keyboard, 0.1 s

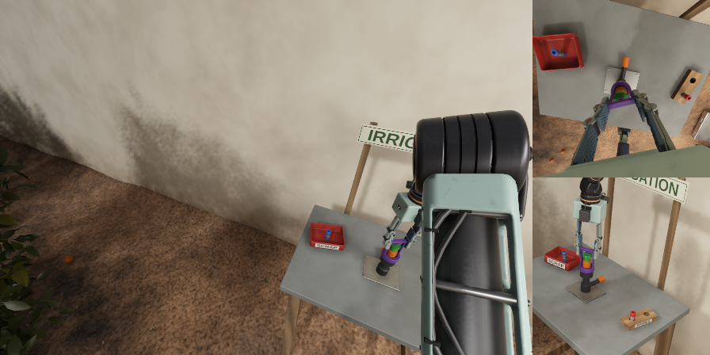R 411 602 457, 0 100 0, 100 0 2, 50. Base. Camera 1555, 0 61 80, 100 0 0

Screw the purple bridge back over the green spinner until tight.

> e5 x12
